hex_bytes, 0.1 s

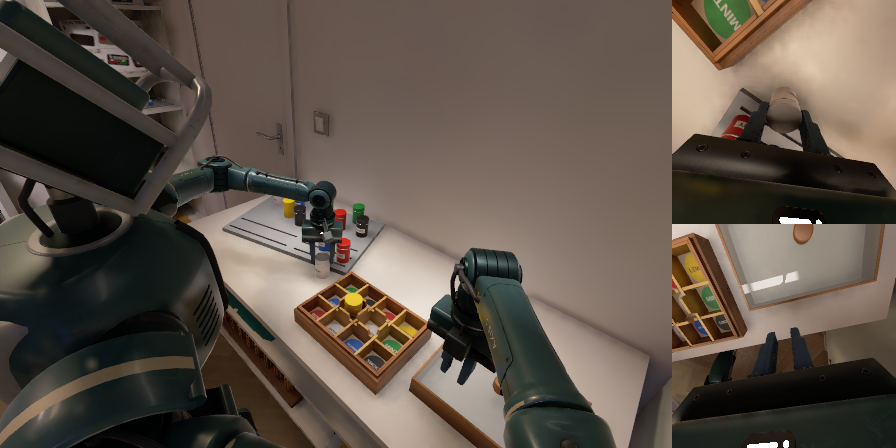R 207 488 332, 0 100 0, 70 0 -72, 20. L -28 598 763, -1 100 -1, -100 -1 4, 43. Base. Camera 1500, 1 53 85, 100 -2 0

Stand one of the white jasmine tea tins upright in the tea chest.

800800800800800800D238727E674C7FF80082AB3F800800800
